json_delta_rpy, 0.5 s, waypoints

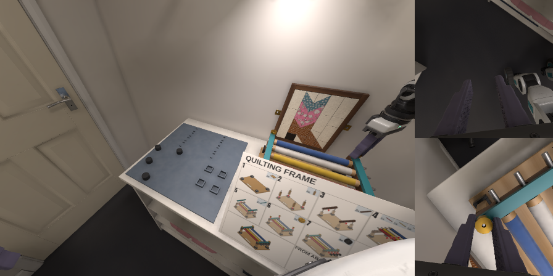R 340 -719 157, 0 0 -100, -3 100 0, 27. L 319 360 202, 0 0 -100, -7 -100 0, 37. Base. Head -17 40. Camera 151 -25 566, 73 -23 -64, -30 -96 0

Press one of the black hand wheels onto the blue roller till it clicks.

{"right": {"position": {"x": 0.6, "y": 1.3, "z": 16.6}, "rotation": {"roll": 0.0, "pitch": 0.0, "yaw": 0.6}, "grip": 0.29}, "left": {"position": {"x": 0.0, "y": 0.0, "z": -0.2}}}
